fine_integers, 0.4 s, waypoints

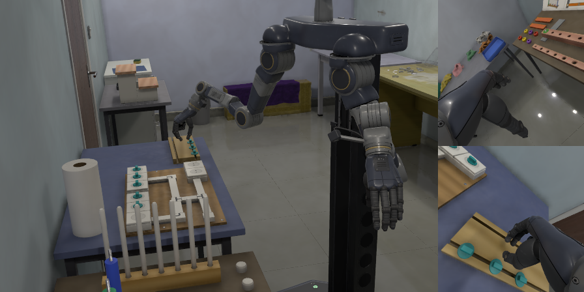R 305 -669 84, 0 1 -100, 97 -25 0, 17, tips 15 31 124, 23 63 125, 6 63 126, -10 41 66, -21 39 60. L 268 537 216, 0 0 -100, -50 -87 0, 96, tips 15 12 123, 21 -106 124, 4 -106 125, -13 -107 122, -28 -104 102. Base. Camera 1021 1361 772, -38 -87 -33, -91 42 -6
30539,-66888,8412,-24852,-19152,-58,1746,1476,3065,12417,2348,6300,12527,585,6322,12576,-975,4051,6570,-2115,3884,5966,26772,53728,21585,-30331,8046,4,9600,1507,1205,12307,2107,-10568,12423,400,-10621,12529,-1251,-10688,12155,-2812,-10438,10221,0,0,0

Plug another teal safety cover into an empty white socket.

25097,-74441,7672,-24914,-19040,-44,1770,1494,3132,12421,2266,6226,12532,582,6299,12581,-976,4052,6524,-2091,3877,5971,26747,53668,21627,-30338,8048,21,9600,1507,1205,12307,2107,-10568,12423,400,-10621,12530,-1251,-10688,12155,-2812,-10438,10221,5,-1,3
